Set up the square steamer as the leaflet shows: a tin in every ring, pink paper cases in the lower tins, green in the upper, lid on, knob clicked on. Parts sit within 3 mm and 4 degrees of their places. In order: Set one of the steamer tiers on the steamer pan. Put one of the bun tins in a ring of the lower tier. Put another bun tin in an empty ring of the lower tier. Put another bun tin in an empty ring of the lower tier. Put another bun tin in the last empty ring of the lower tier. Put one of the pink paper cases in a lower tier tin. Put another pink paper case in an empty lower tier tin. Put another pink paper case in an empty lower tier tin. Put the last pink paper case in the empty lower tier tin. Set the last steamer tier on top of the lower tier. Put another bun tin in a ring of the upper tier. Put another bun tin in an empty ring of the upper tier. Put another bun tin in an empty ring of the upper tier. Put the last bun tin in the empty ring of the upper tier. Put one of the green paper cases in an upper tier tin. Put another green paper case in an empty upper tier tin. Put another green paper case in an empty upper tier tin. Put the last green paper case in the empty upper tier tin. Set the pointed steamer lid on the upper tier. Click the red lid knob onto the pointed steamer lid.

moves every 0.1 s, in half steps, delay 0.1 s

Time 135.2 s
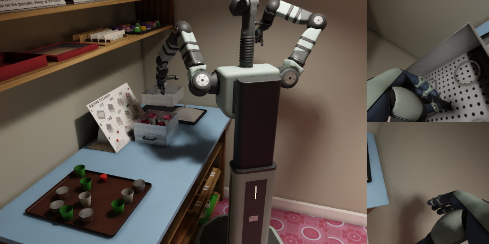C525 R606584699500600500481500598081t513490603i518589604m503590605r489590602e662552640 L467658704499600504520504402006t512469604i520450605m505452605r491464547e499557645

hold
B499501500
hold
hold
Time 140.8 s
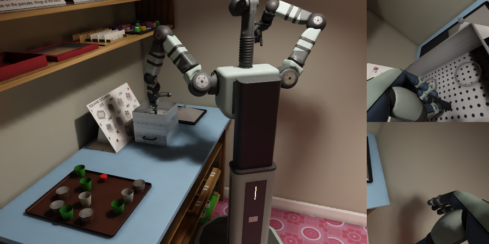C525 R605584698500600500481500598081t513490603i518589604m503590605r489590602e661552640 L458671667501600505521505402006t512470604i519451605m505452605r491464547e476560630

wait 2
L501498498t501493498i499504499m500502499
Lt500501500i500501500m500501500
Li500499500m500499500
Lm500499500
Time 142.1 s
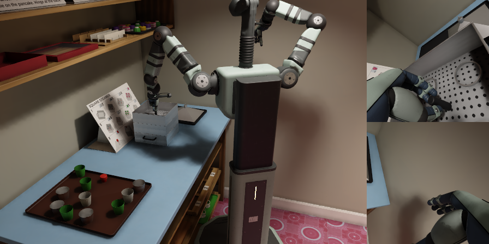C525 R605584698500600500481500598081t513490603i518589604m503590605r489590602e661552640 L458671667501600505521505402016t512475605i520446606m505447605r491465548e477559629

L501450498t501510500i500490500m500489500r500501505
L502450499t500511500i500489500m501489500r500501504
L502458499t500511500i500489500m501489500r500500503
L501474496t500512500i500489500m500489500
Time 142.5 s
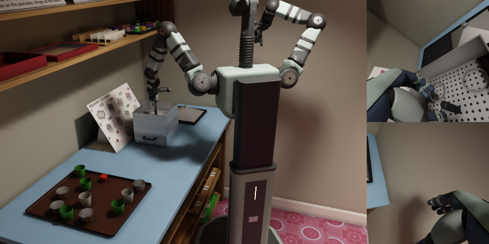C525 R605584698500600500481500598081t513490603i518589604m503590605r489590602e661552640 L458661667500600505521505402041t512487605i520433606m505434605r492466554e484552626

L501488498t500510500i500491500m500490500
Lm500494500
hold
L501498498
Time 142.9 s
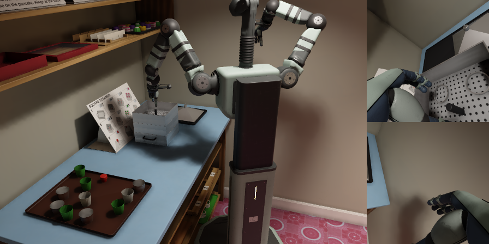C525 R605584698500600500481500598081t513490603i518589604m503590605r489590602e661552640 L458659667501600505521505402063t512498605i520423606m505423605r491466555e485551625

hold
hold
hold
L499500498
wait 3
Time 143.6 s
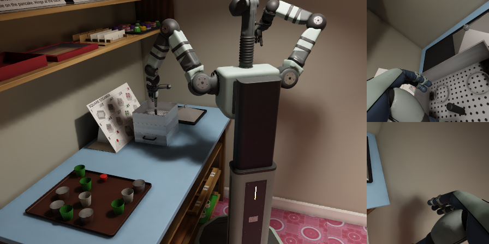C525 R605584698500600500481500598081t513490603i518589604m503590605r489590602e661552640 L458659666501600505521505402063t512499605i520423606m505423605r491466555e485552625

B497500505
B489499519
B480497535
B476496542
B480497535
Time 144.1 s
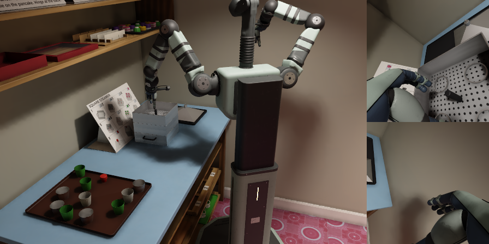C525 R600585696500600499474501597081t513490603i518589604m503590605r489590602e660552640 L455660654500600505528504404063t512499605i520423606m505423605r491466555e485551611

B490499518
B496501512
B495504521
B491507539
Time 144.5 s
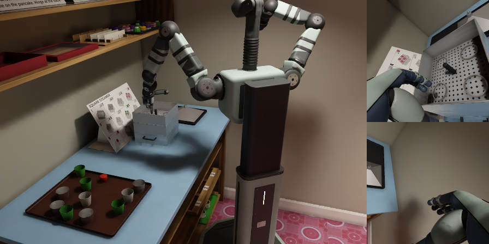C525 R595584691500600500468500595081t513490603i518589604m503590605r489590602e656552641 L453659641500600505534505406063t512499605i520423606m505423605r491466555e484552602

B487510554
B484511564
B481512570
B481512572
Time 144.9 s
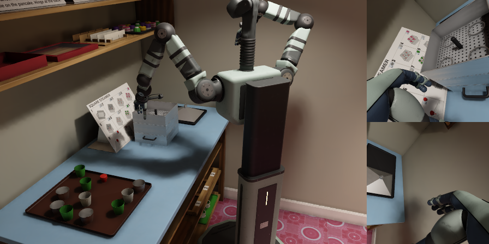C525 R578584688500600499456500590081t513490603i518589604m503590605r489590602e647552645 L444659619499600505546505411063t512499605i520423606m505423605r491466555e481551585

B482512569
B484511562
B488508550
B492506536
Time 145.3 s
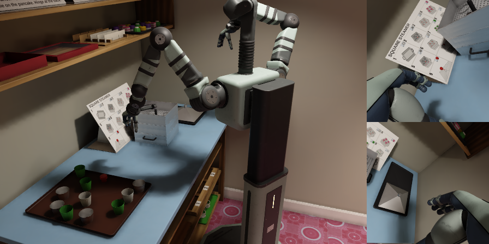C525 R552584675500600500437500578081t513490603i518589604m503590605r489590602e628552650 L436659578498600505564505423063t512499605i520423606m505423605r491466555e480552552

B495503519
hold
hold
hold
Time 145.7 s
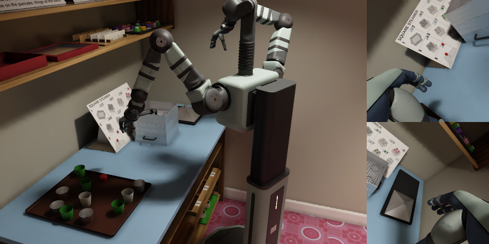C525 R547584671500600500433500575081t513490603i518589604m503590605r489590602e625552650 L436659569498600505568505427063t512499605i520423606m505423605r491466555e481552548

hold
hold
hold
hold
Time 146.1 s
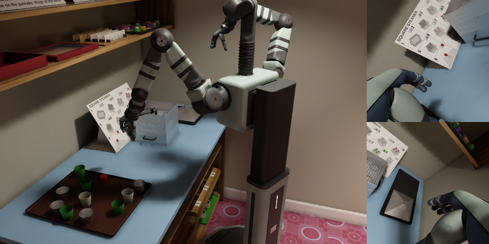C525 R547584672500600500434500575081t513490603i518589604m503590605r489590602e626552650 L436659570498600505568505427063t512499605i520423606m505423605r491466555e481552548

hold
hold
hold
L508516479500504500500
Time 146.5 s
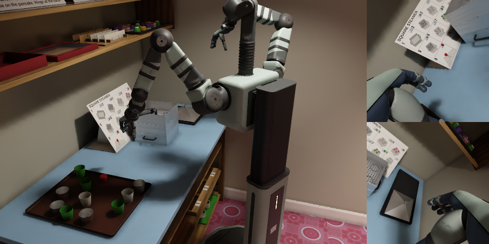C525 R547584672500600499434500575081t513490603i518589604m503590605r489590602e625552650 L436659570498600505568505427063t512499605i520423606m505423605r491466555e481552548

L515536456498510499500
L519554433498516499500
L520564423496518499500
L524570417496518499500
